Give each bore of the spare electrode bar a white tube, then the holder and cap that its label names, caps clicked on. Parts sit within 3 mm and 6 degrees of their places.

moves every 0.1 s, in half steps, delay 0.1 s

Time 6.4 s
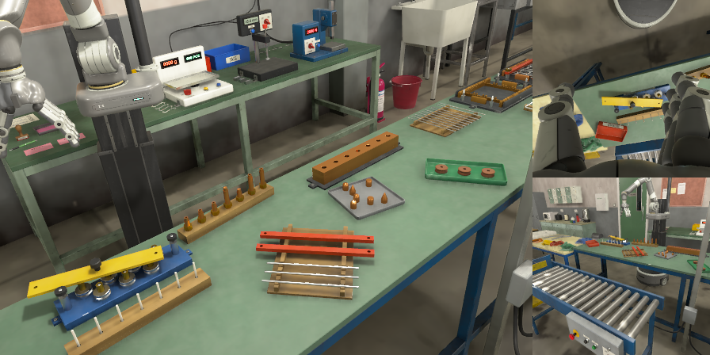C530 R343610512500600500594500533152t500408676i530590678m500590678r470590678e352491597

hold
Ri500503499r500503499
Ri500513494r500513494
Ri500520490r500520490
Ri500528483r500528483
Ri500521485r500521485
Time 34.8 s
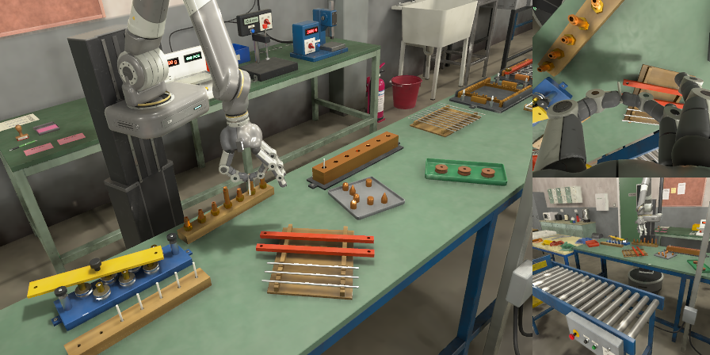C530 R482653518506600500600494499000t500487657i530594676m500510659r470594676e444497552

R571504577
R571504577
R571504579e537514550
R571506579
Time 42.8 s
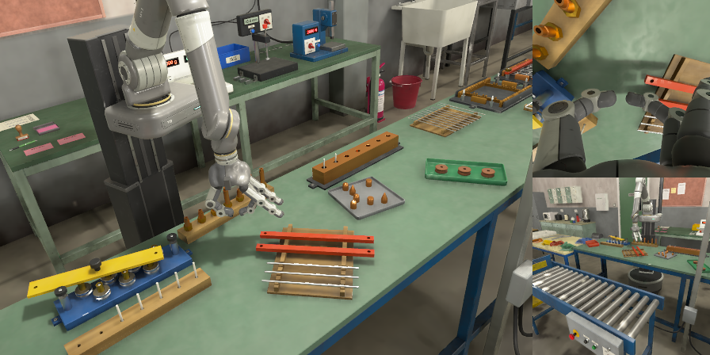C530 R467673501503600500600497500013t500480658i530622659m500517660r470622659e448510528

R432502421500502500500
R431502420
R429502421499500498500
R430502422
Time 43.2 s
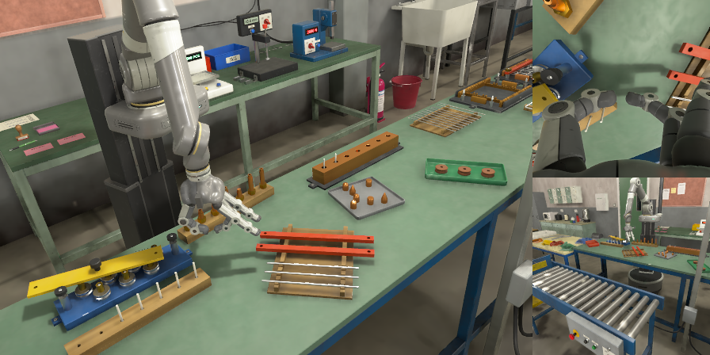C530 R451674484503600500600497499013t500480658i530622659m500517660r470622659e435512517

R430502422499500498500
R430502422
R432502421
R432502421499500498500
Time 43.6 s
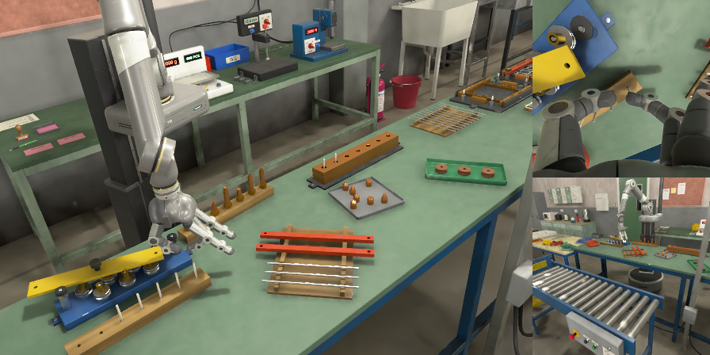C530 R435674466504600500600496500013t500480658i530622659m500517660r470622659e421515508

R430502422
R430502422e457526472
R432504421500502500500e461530471
R432504421e459534471
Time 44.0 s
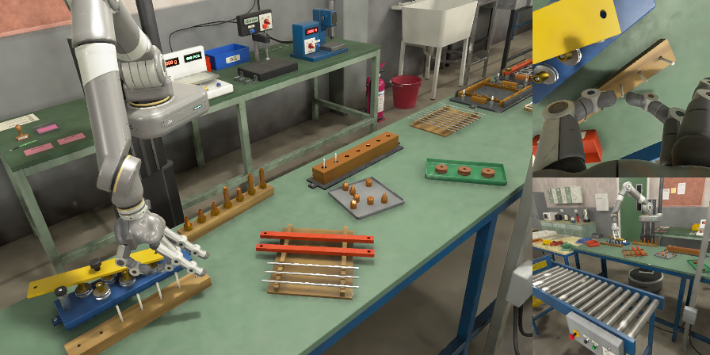C530 R420675449505600500600495500013t500480658i530622659m500517660r470622659e409521501

R434506427499500498500e461536474
R440506435e466534478
R456506450
R473506467
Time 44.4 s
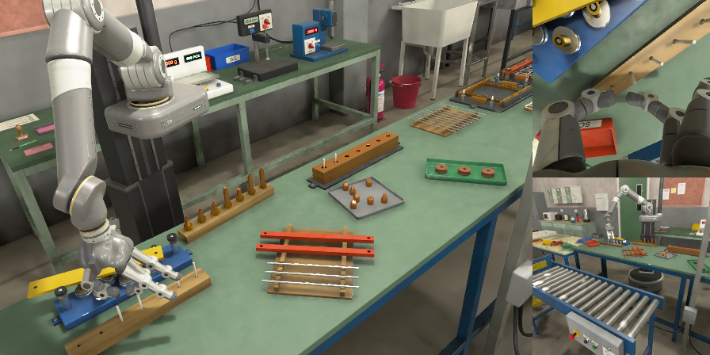C530 R405676433506600500600494499013t500480658i530622659m500517660r470622659e400529495

R487504485
hold
hold
hold
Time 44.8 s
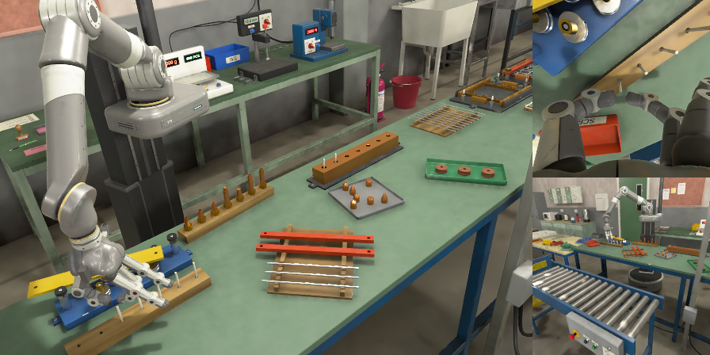C530 R403677430506600500600494499013t500480658i530622659m500517660r470622659e398532493

R501514502
R501528502
R501532502
R502528499t500504500i500502498m500496500r500503497
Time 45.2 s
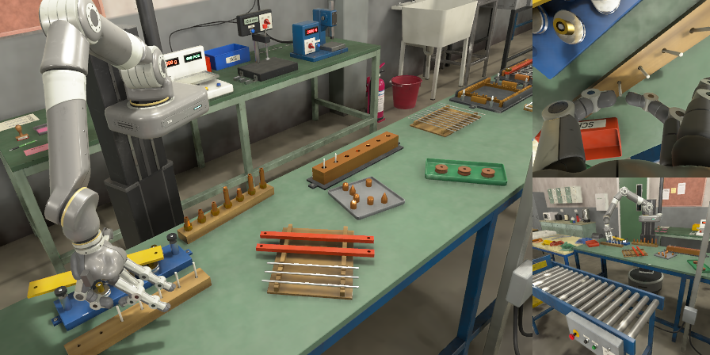C530 R403681430506600500600494499013t500480658i530622659m500517660r470622659e398534492

R500518500t500505500m500495500
R501508502m500495500
Rt500504500m500495500r500503497
R500498500t500504500m500495500
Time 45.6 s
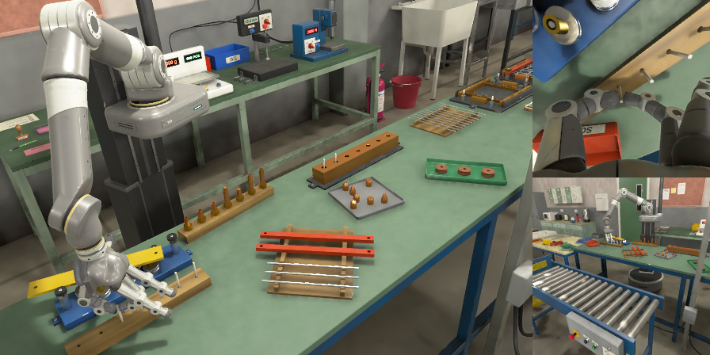C530 R403684430506600500600494499005t500484658i530622660m500513660r470622660e398537490

Rt500499500m500499500
Rt500501498i500502498m500496497r500503498
Rt500503497i500499501m500493495r500499501
Rt500505496i500494504m500491494r500494505
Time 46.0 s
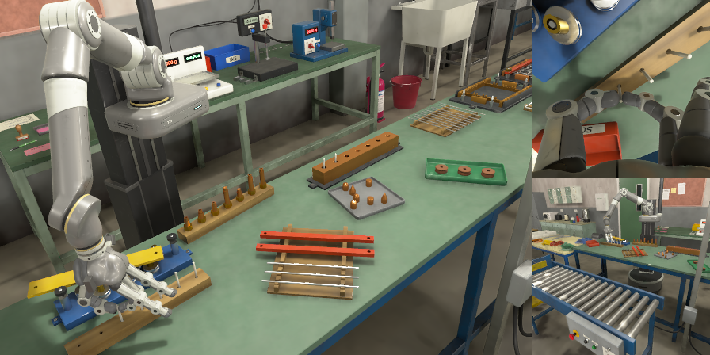C530 R403684430506600500600494499002t500485658i530621660m500510660r470622659e398537491

Rt500504498i500492506m500492496r500492506
R500494500t500505498i500492506m500492496r500491507
R500486500i500492505r500493505
R500482500i500492505r500492505
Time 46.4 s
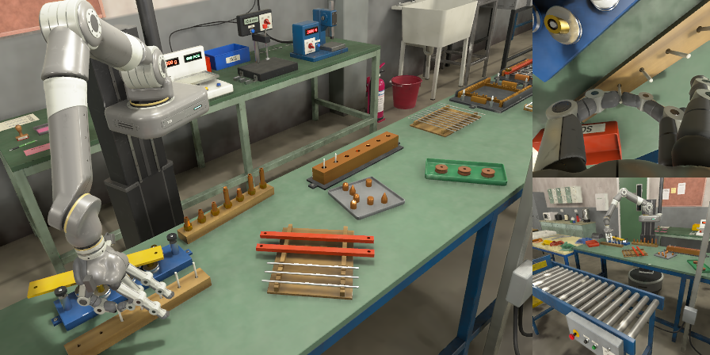C530 R403683430506600500600494499000t500486657i530613667m500509659r470613666e398536491

R501482502i500492505
R501482502i500492505r500494504
R500482500i500493504r500493504
R500482500
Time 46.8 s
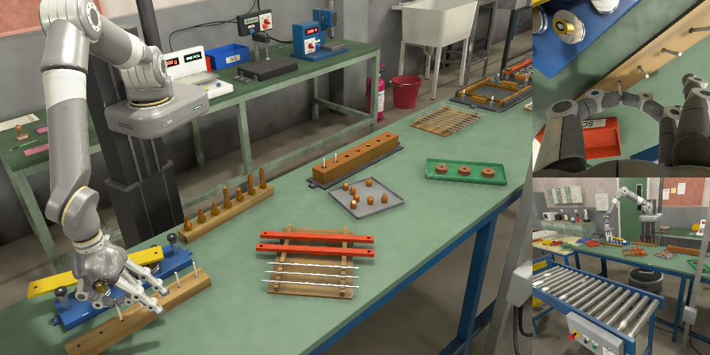C530 R403679430506600500600494499000t500486657i530602673m500509659r470605672e398533492

R500482500i500497501r500498501
R500482500i500497501r500498501
R500482500
R500482500i500497501r500498501
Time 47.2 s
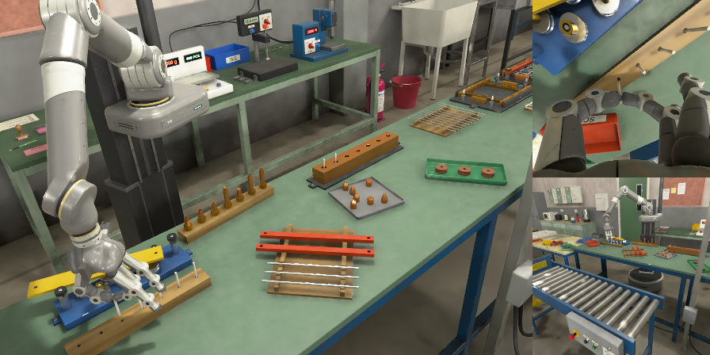C530 R403675430506600500600494499000t500486657i530597675m500509659r470601674e398531494

R501480502
R502476503
R506470508
R523462525
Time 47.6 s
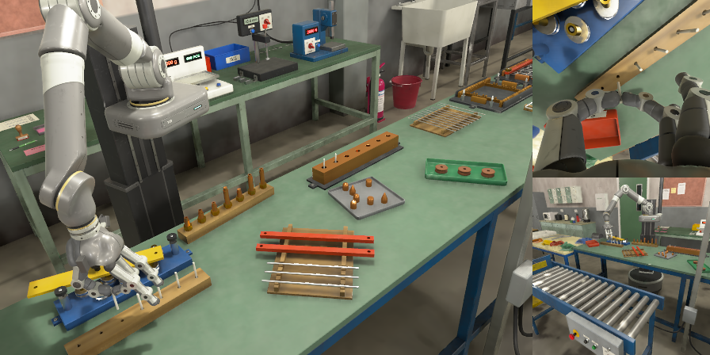C530 R403670431506600500600494499000t500486657i530595676m500509659r470599675e398528496

R542454543
R558456562
R566466573
R569474576
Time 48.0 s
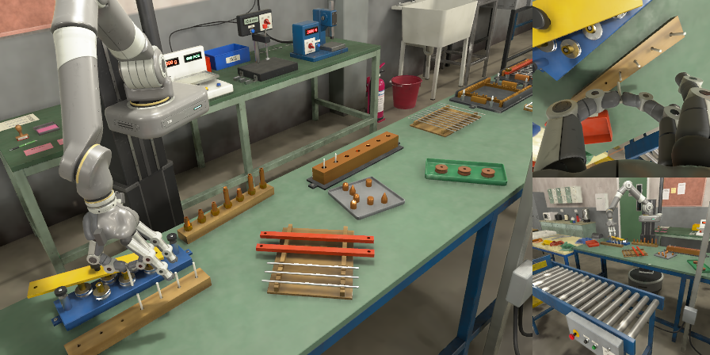C530 R412662439506600499600494499000t500486657i530595676m500509659r470599675e403517504

R570478578
R571482577
R571486577
R571488577
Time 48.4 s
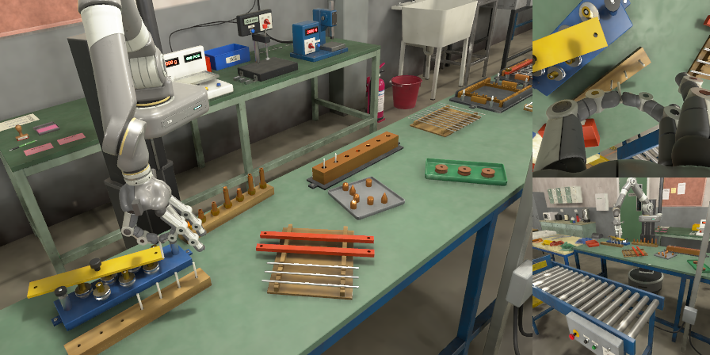C530 R430656459506600499600494499000t500486657i530595676m500509659r470599675e411508514

R573488578
R571490579
R571492579
R573494578
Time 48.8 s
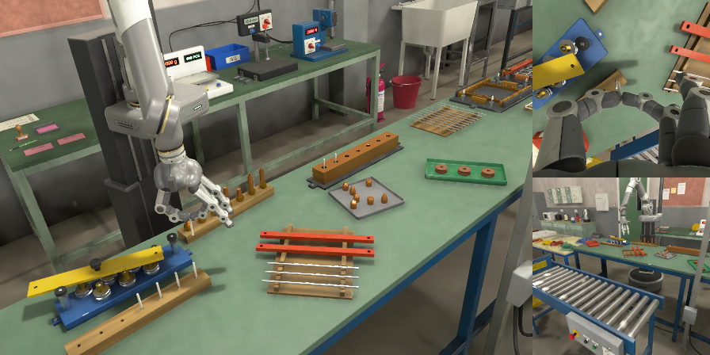C530 R446654476506600499600494499000t500486657i530595676m500509659r470599675e419502524

R571494577
R570496578
R571496579
R573498578
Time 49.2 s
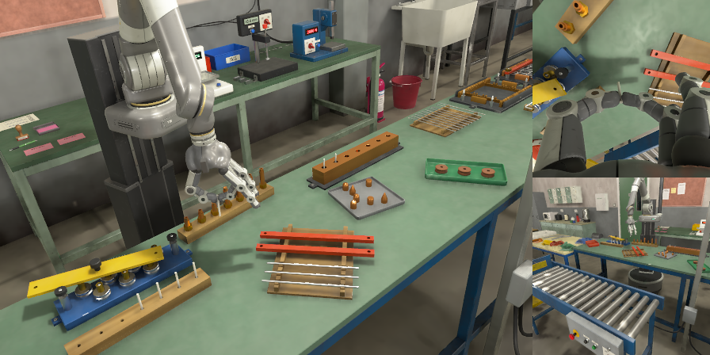C530 R462653494506600499600494499000t500486657i530595676m500509659r470599675e427499533

R573498578
R573498578
R571500579
R571500579
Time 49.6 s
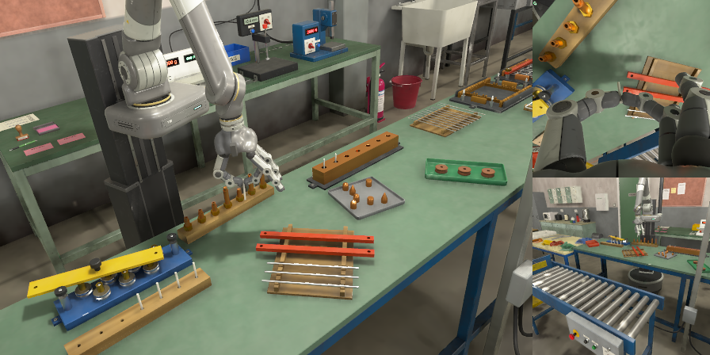C530 R479652511506600499600494499000t500486657i530595676m500509659r470599675e436497542

R571502577
R571502577
R573502578
R573502578
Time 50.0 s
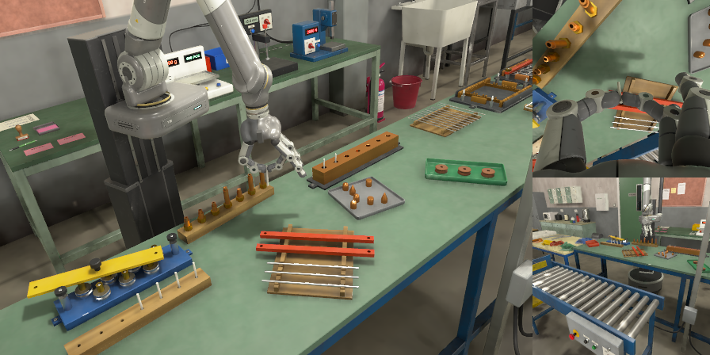C530 R495653529506600499600494499000t500486657i530595676m500509659r470599675e445498550

R571504579
R573504578e543514545
R573506578
R571506577
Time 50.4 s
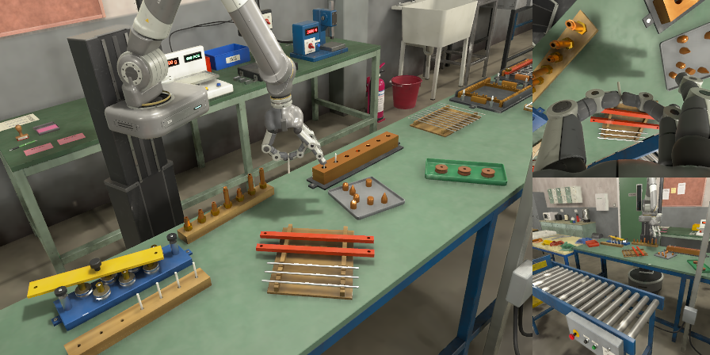C530 R511654546506600500600494499000t500486657i530595676m500509659r470599675e454501560

R571506577
R571508577
R570510578
R571510577
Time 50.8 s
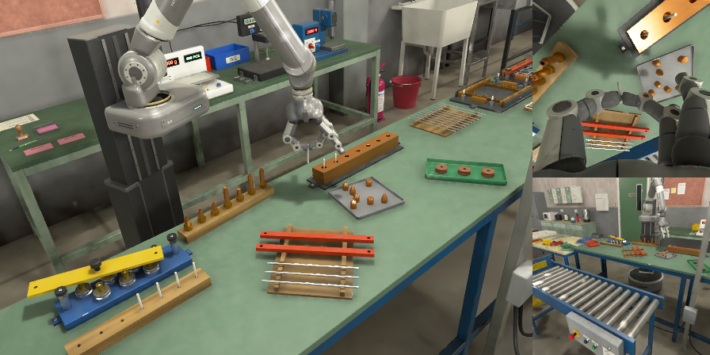C530 R525655562506600500600494499000t500486657i530595676m500509659r470599675e464506569

R571512577
R570514578
R570516578
R571518577
